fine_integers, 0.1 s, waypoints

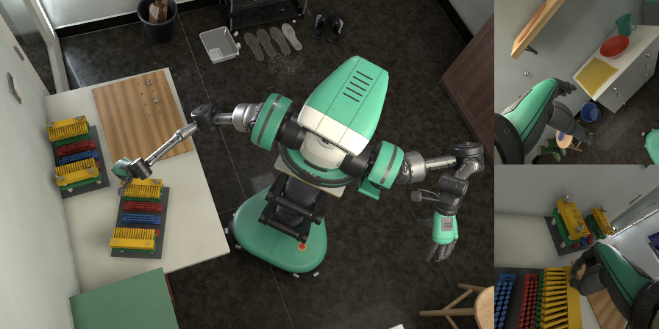R 354 -653 142, 1 1 -100, -8 -100 -1, 5, tips 15 33 123, 17 60 124, 7 45 63, -10 42 56, -22 42 51. L 198 401 482, 1 0 -100, -87 -50 -1, 96, tips 15 12 123, 21 -106 124, 4 -106 125, -13 -107 122, -28 -104 102. Base. Camera 783 -35 1766, -40 -12 -91, -43 90 7
35439,-65288,14235,-31317,1183,-100,453,1463,3251,12298,1715,5952,12359,689,4455,6284,-1001,4221,5604,-2184,4159,5106,19765,40134,48184,-27144,15766,-138,9600,1510,1202,12308,2106,-10567,12423,400,-10621,12530,-1250,-10689,12154,-2810,-10440,10220,0,0,0

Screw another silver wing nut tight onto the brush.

35476,-65228,14162,-31017,5004,-33,29,2277,6897,10428,2255,2578,10449,687,4464,6287,-993,4298,5620,-2124,4085,5128,19768,40102,48132,-27146,15768,-137,9600,1510,1202,12308,2106,-10567,12423,400,-10620,12530,-1250,-10690,12154,-2810,-10440,10220,-17,-1,-5
